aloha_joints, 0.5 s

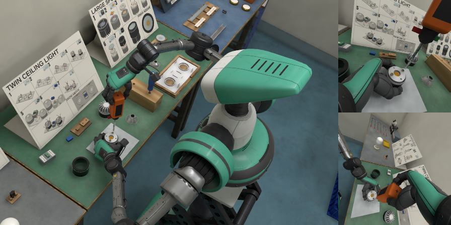R joints 85 23 -64 107 74 -78 19, 431 80 279, 0 0 -100, 49 87 0, 36, tips 17 20 125, 25 71 125, 8 71 125, -10 43 56, -22 42 51. L joints 25 66 -62 119 -9 -15 130, 424 97 31, 12 -81 -58, -99 -14 -1, 47, tips 16 -17 124, 25 -77 125, 6 -79 124, -10 -43 56, -22 -42 51. Torso joints 268. Base. Camera -48 891 1384, 20 -61 -77, -84 -51 18
[0.444, 1.159, -1.078, 2.085, -0.163, -0.265, 2.273, 0.49, 0.016, -0.017, 0.124, 0.025, -0.077, 0.125, 0.006, -0.079, 0.124, -0.010, -0.043, 0.056, -0.022, -0.042, 0.051, 1.477, 0.407, -1.121, 1.867, 1.291, -1.362, 0.330, 0.37, 0.017, 0.020, 0.125, 0.025, 0.071, 0.125, 0.008, 0.071, 0.125, -0.010, 0.043, 0.056, -0.022, 0.042, 0.051, 0.268, 0.000, 0.000, 0.000]

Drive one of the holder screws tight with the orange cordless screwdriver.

[0.439, 1.157, -1.074, 2.081, -0.168, -0.260, 2.277, 0.33, 0.018, -0.056, 0.111, 0.021, -0.056, 0.120, 0.005, -0.059, 0.119, -0.010, -0.043, 0.056, -0.022, -0.042, 0.051, 1.478, 0.395, -1.125, 1.856, 1.287, -1.359, 0.330, 0.21, 0.021, 0.061, 0.108, 0.022, 0.050, 0.119, 0.006, 0.050, 0.117, -0.010, 0.043, 0.056, -0.022, 0.042, 0.051, 0.268, 0.000, 0.000, 0.000]
